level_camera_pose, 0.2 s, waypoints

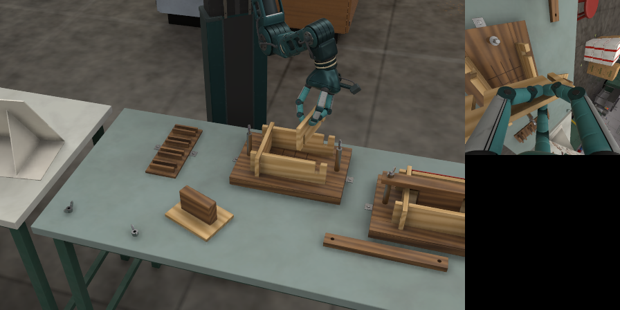R 193 925 1253, -31 80 -51, -78 -52 -35, 5, tips 0 -6 147, 6 4 148, -16 9 153. Base. Camera 1133, -2 64 77, 100 3 0
R548731563469580449422448465005t500500500i500500500m500500500 B500500500

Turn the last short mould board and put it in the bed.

R555736561474582450429448452014t500513491i478488482m533481474
